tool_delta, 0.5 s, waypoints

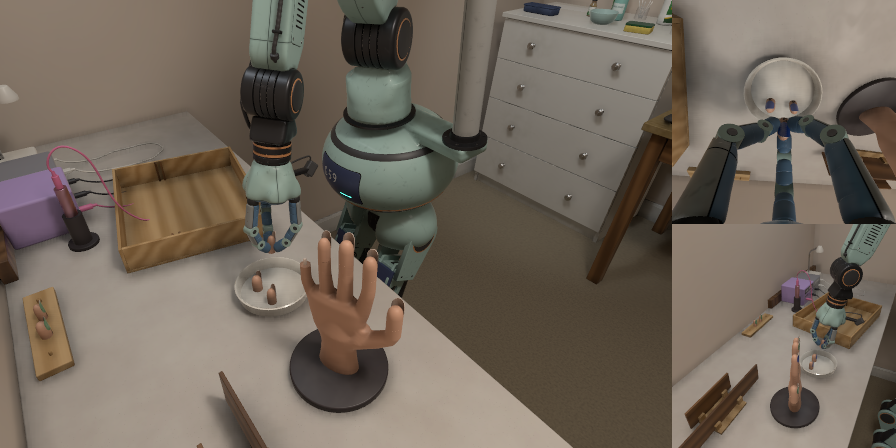R -115 467 582, -9 98 -16, 33 -12 -93, 8, tips 0 -13 146, 11 6 147, -9 6 146. Base. Camera 579, 0 59 81, 100 1 0

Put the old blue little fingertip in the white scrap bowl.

R516486557513515500492t500516492i482487487m516489489
